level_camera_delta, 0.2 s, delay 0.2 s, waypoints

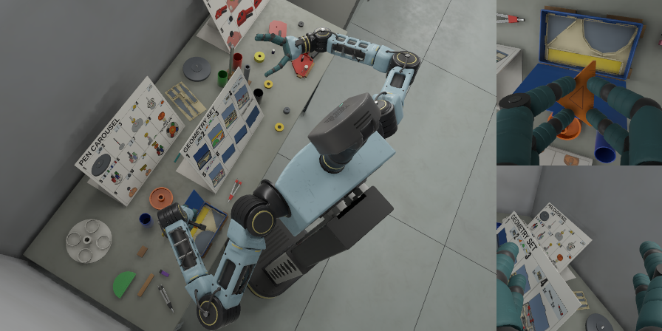R 166 1167 848, -95 8 -31, -31 -41 86, 112, tips 19 -66 131, 19 66 131, -19 66 131, -19 -66 131. L -85 1392 296, 16 98 15, -35 20 -92, 10, tips 18 15 131, 19 -11 131, -19 -13 130, -19 15 130. Base. Camera 1560, 9 93 34, 100 -9 0

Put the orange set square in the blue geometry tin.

R500500500 L579564532514577495490t500492497i500512495m500511495r500490496 B500500500
